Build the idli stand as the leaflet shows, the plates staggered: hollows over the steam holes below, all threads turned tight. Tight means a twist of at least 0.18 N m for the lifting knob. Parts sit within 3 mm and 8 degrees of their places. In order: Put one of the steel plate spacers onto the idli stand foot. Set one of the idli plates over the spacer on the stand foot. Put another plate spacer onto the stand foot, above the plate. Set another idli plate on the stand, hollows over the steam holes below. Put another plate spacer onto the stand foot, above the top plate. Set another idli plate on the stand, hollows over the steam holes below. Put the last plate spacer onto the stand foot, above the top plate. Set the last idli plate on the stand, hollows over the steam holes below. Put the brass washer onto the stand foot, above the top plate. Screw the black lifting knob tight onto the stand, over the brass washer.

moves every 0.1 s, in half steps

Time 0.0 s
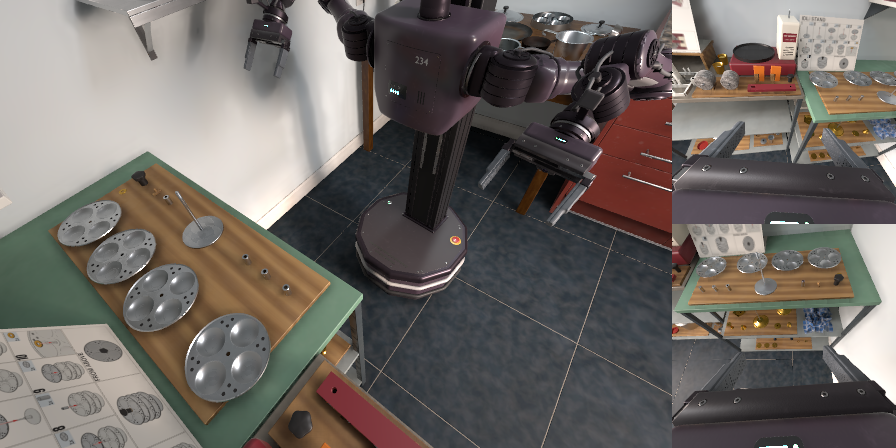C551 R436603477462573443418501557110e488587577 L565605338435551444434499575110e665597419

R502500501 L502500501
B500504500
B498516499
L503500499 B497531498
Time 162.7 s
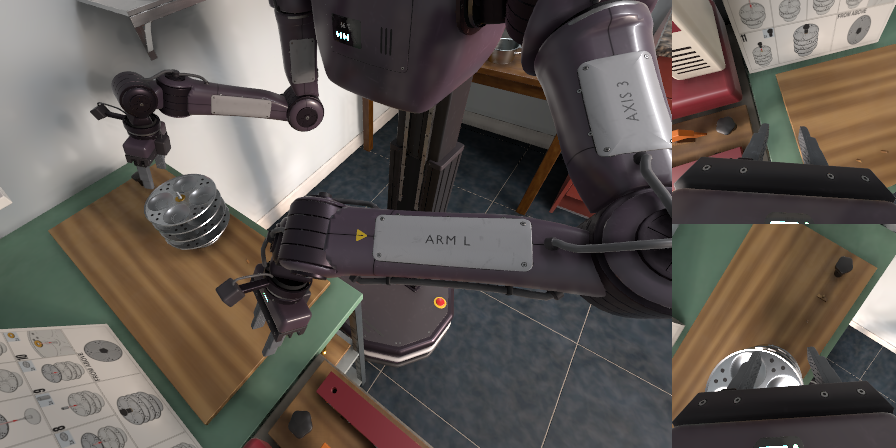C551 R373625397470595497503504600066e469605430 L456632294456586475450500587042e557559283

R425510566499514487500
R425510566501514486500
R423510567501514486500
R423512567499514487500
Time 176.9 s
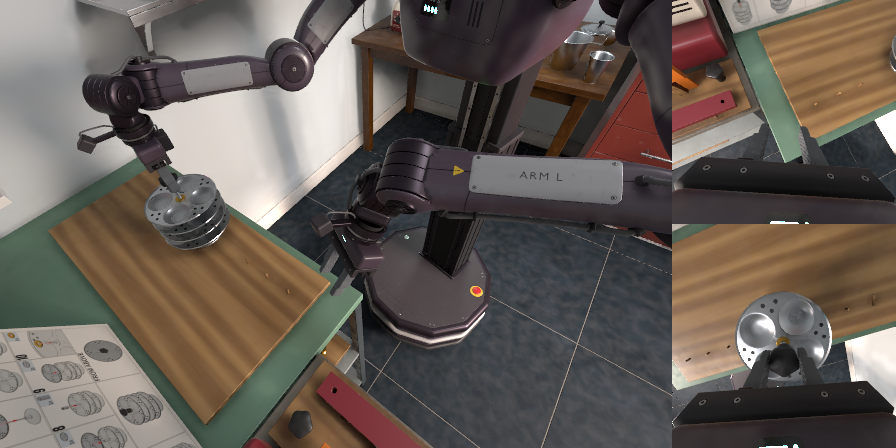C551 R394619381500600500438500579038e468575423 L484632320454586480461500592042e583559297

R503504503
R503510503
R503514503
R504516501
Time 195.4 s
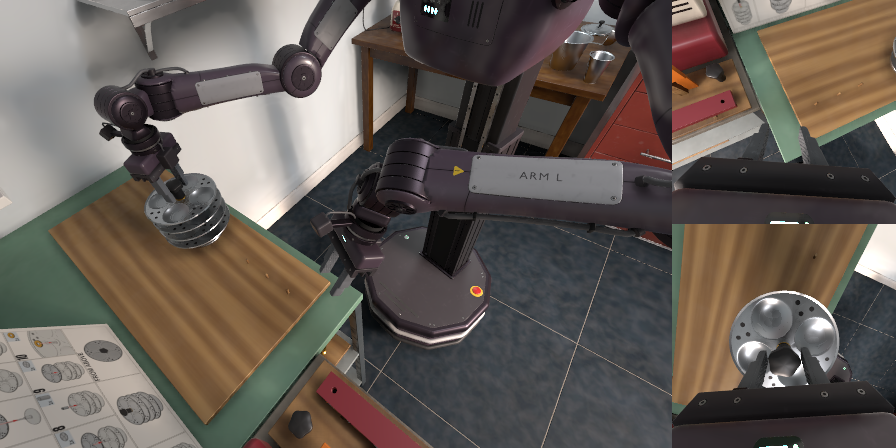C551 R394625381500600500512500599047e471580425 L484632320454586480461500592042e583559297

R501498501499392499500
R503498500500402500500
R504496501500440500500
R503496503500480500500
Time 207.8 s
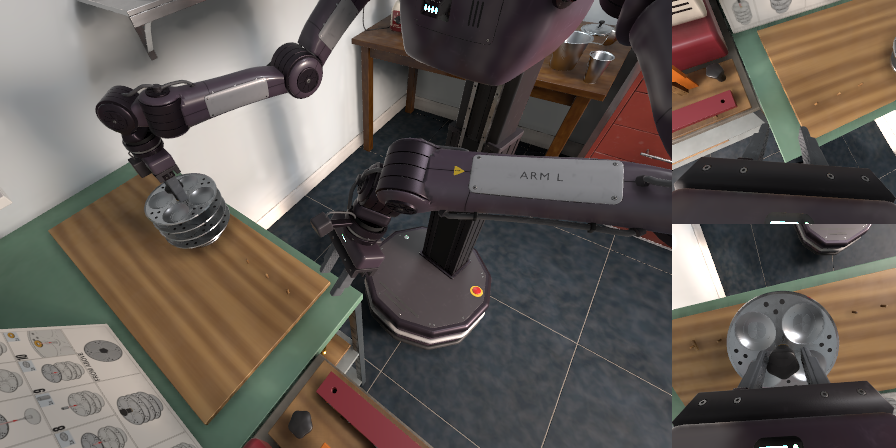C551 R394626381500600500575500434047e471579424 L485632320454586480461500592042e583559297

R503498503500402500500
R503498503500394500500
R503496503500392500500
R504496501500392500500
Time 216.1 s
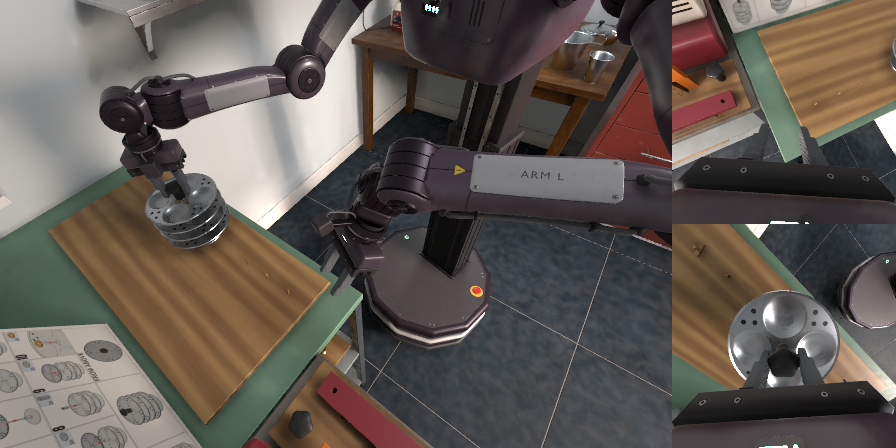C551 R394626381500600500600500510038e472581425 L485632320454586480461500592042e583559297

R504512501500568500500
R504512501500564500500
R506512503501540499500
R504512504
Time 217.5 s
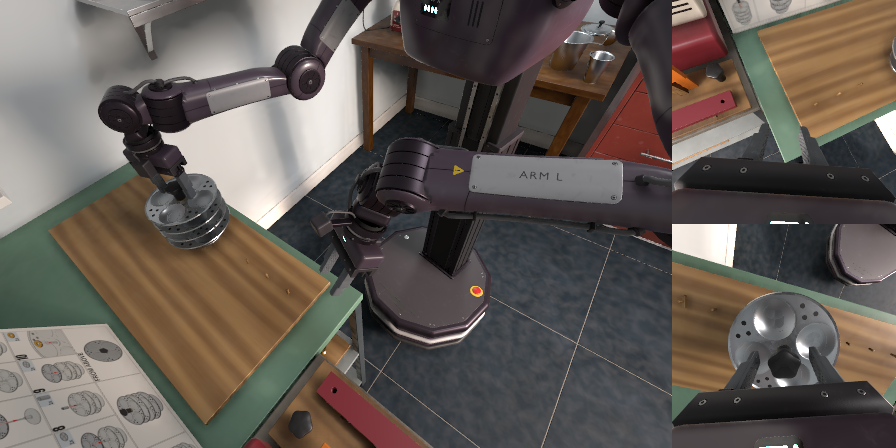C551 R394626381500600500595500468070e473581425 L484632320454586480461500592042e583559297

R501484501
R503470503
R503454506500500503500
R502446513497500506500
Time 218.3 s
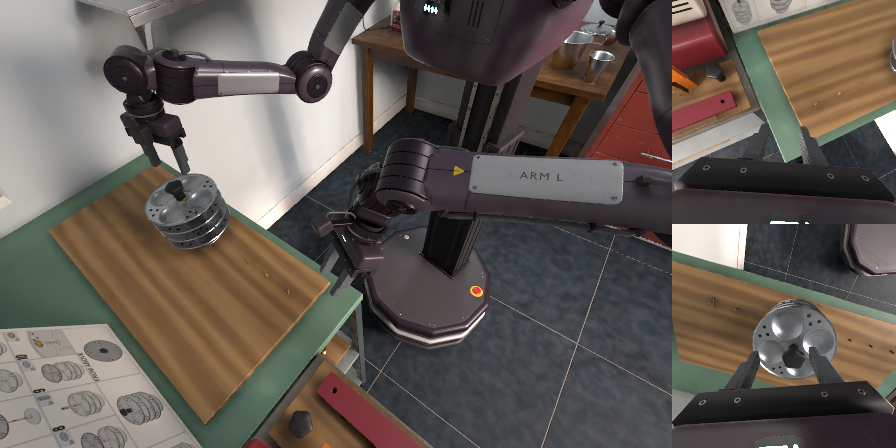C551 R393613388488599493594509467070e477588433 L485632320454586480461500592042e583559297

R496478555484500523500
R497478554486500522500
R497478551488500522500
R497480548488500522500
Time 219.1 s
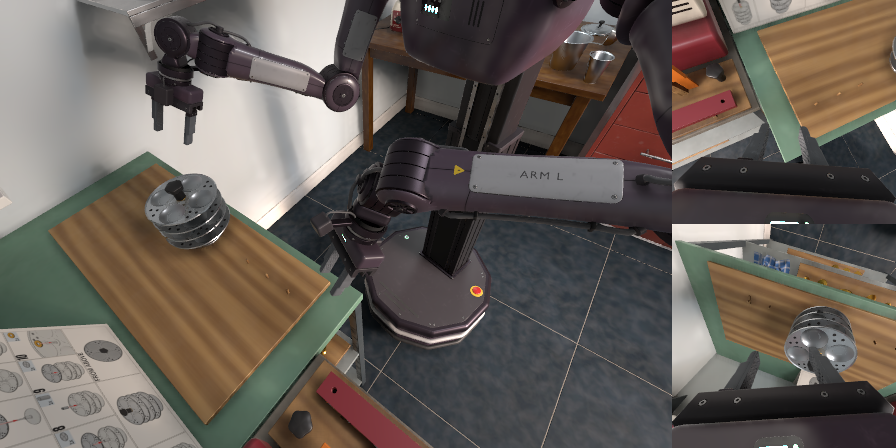C551 R392605408459588476588531464070e492598437 L485632320454586480461500592042e583559297

hold
R501498501
hold
hold
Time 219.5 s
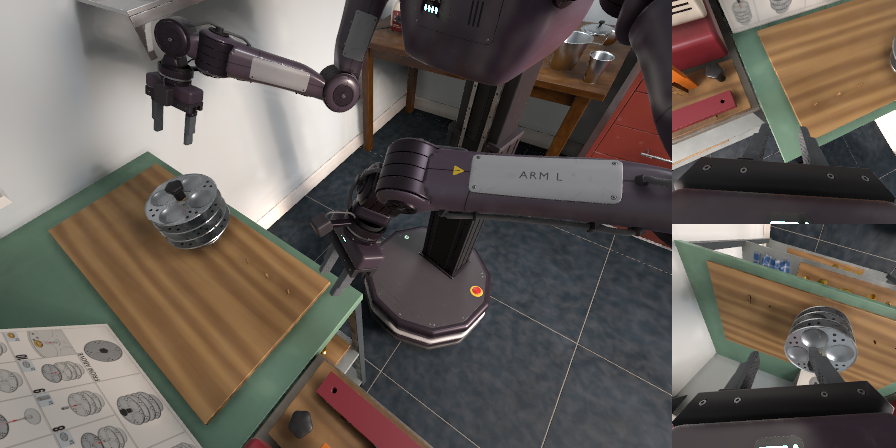C551 R391605408459588476588531464070e492598437 L484632320454586480461500592042e583559297

hold
hold
hold
hold
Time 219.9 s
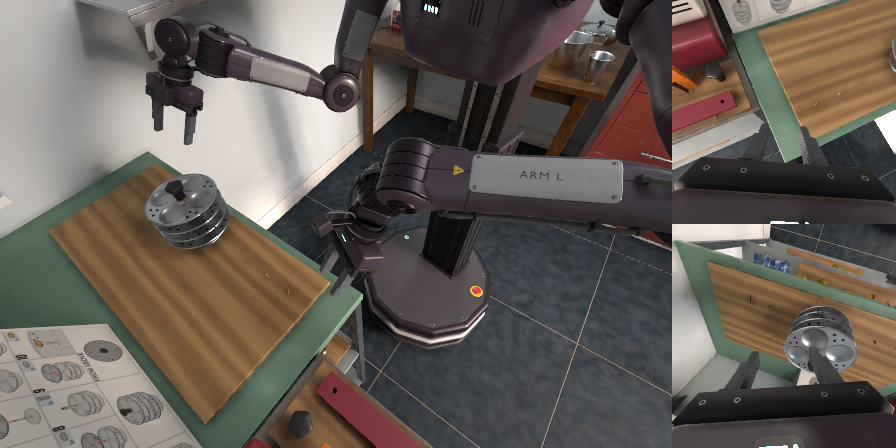C551 R391605408459588476588531464070e492598437 L484632320454586480461500592042e583559297

hold
hold
hold
hold
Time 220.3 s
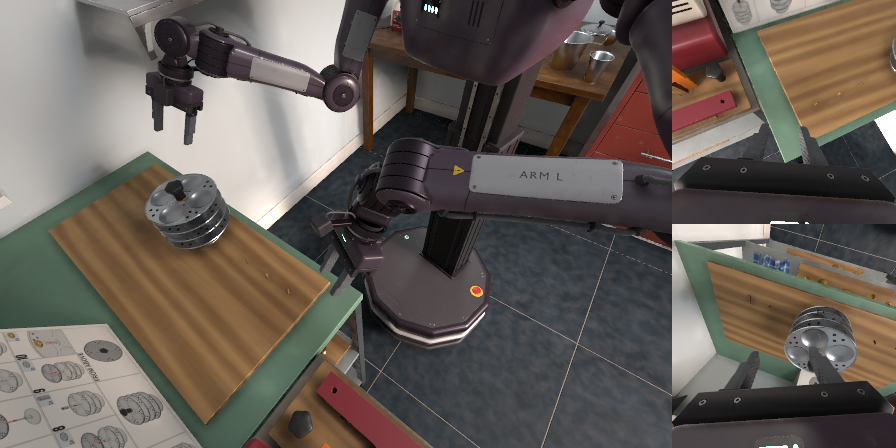C551 R391605408459588476588531464070e492598437 L484632320454586480461500592042e583559297

done
